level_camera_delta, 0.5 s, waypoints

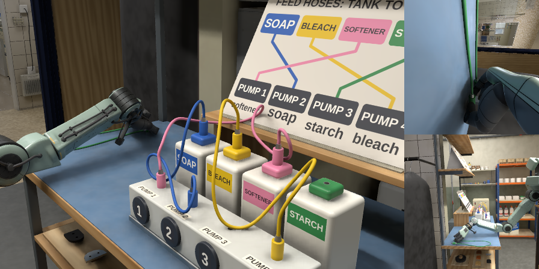R -167 437 1330, 59 58 56, -66 -5 75, 5, tips 21 38 129, 24 72 132, 8 53 90, -14 48 80. Base. Camera 443, 0 32 95, 100 0 0

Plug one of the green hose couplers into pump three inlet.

R501498500500500500495t504522488i505478486m500499492r500500494 B500500500
